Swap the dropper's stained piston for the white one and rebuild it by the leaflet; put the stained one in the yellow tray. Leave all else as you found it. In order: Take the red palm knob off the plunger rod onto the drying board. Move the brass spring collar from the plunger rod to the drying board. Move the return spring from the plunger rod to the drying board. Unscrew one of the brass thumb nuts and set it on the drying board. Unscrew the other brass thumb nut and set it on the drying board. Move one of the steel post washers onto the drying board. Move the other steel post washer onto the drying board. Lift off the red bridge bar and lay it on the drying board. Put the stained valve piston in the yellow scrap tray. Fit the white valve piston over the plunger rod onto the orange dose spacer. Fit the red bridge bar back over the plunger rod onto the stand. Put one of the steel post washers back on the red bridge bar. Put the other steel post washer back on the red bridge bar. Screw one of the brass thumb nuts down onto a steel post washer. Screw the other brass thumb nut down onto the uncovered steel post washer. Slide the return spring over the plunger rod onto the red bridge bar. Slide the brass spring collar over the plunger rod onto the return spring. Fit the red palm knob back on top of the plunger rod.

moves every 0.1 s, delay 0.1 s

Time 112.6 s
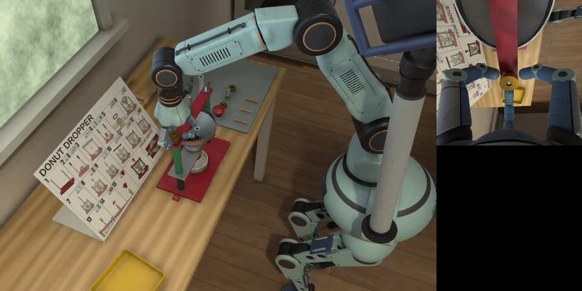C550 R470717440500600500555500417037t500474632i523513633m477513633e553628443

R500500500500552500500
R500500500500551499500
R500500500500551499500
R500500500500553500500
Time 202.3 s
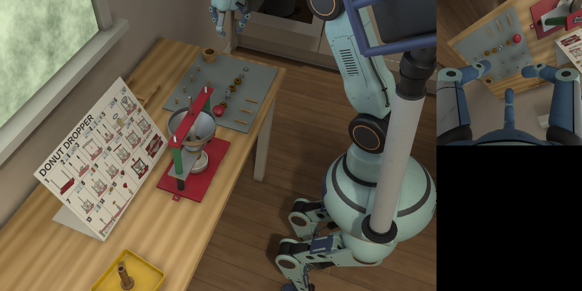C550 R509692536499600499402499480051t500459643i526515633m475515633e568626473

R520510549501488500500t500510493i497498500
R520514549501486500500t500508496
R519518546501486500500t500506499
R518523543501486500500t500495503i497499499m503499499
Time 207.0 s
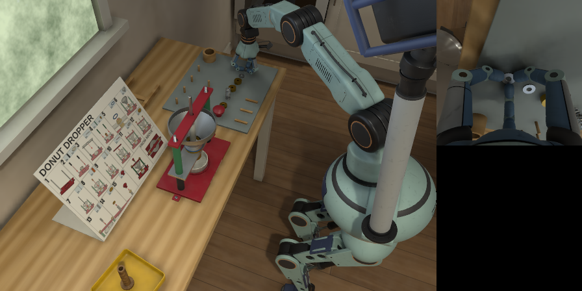C550 R532779588500600500460500408018t500482632i514508632m486508632e564678517

R500495500i494496496m507496496
R500486500
R500475500t500506497i492496495m508495495
R500468500
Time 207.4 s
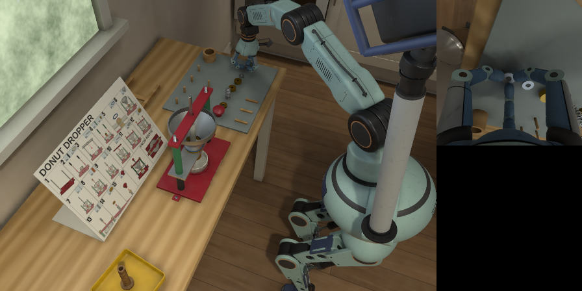C550 R531775588500600500460500408018t500482632i514508632m486508632e564677517

R500458500
R500450499
R499447497
R498447495499499500500
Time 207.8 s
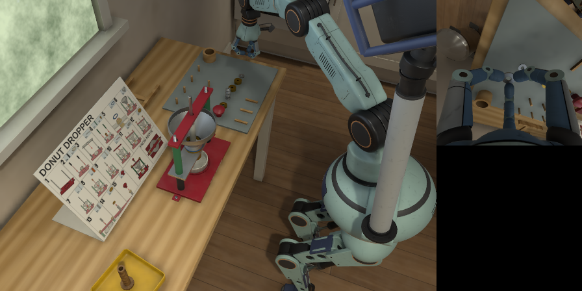C550 R531756588500600500460500408018t500482632i514508632m486508632e565667513

R496446491
R495449486
R492451481500500500500
R490453477
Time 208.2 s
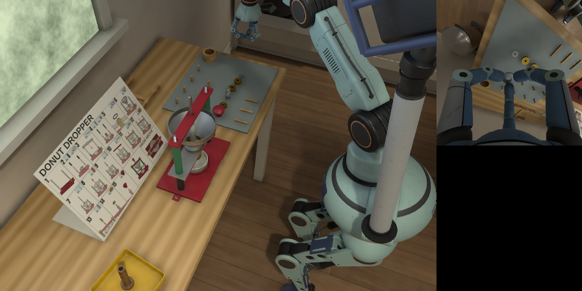C550 R530735584500600500461500408018t500482632i514508632m486508632e567655508

R488457471
R486461465
R485468461
R483473457
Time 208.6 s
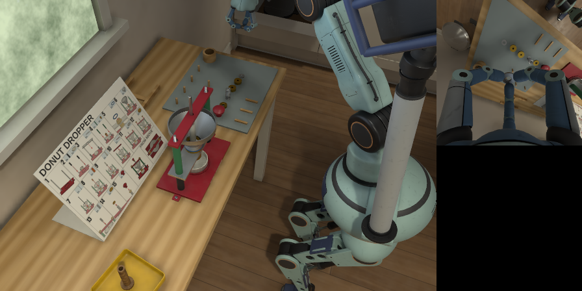C550 R525716572500600500461500408018t500482632i514508632m486508632e567642497

R482479455
R482485453
R481490451
R480493450
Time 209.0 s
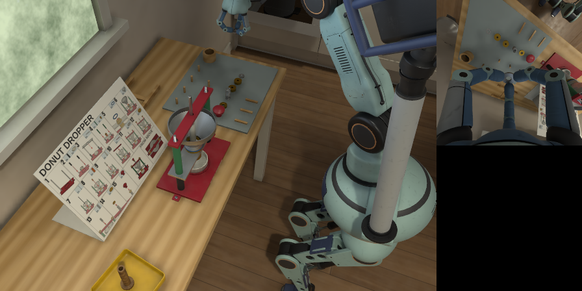C550 R517707552500600501461501408018t500482632i514508632m486508632e567631482

R480497451
R480500450
R480501450
R480502450
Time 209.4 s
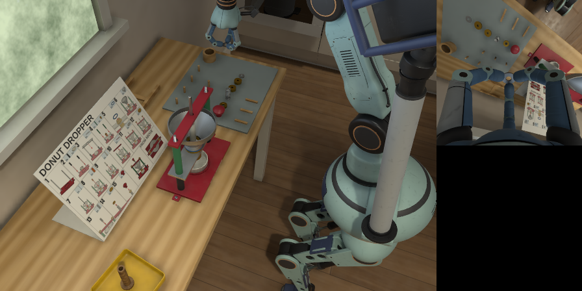C550 R507705528500600501461501408018t500482632i514508632m486508632e568625470

R480502450
R481502451
R481502452
R481501453
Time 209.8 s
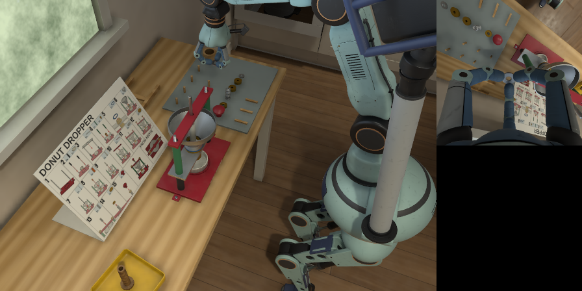C550 R498706506500600501461501408018t500482632i514508632m486508632e569621461

R485501462
R490501474
R495501487
hold
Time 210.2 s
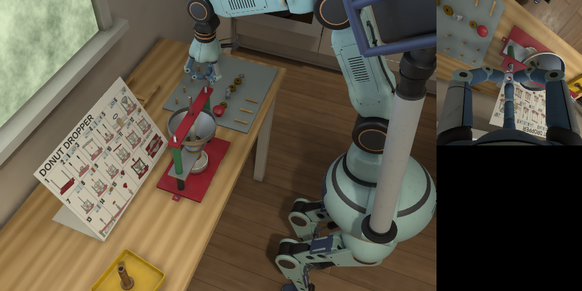C550 R492707491500600501461501408018t500482632i514508632m486508632e568620456

hold
R500500500499500500500
hold
hold
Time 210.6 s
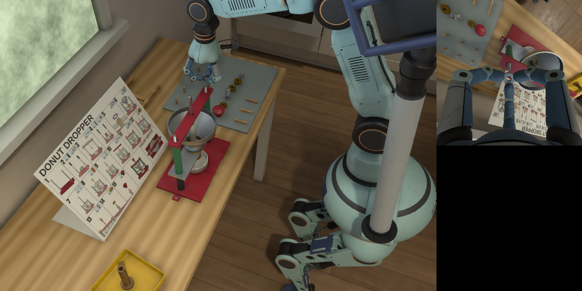C550 R492707491500600500461500408018t500482632i514508632m486508632e568621456

R500507500
R500516500
R499520500
R500521499
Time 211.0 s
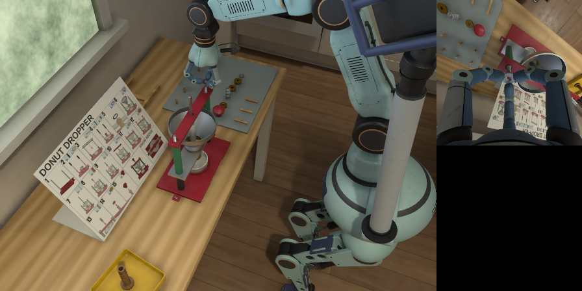C550 R492711491500600500461500408018t500482632i514508632m486508632e567621457

R500519500
R500516500
R500510500
hold
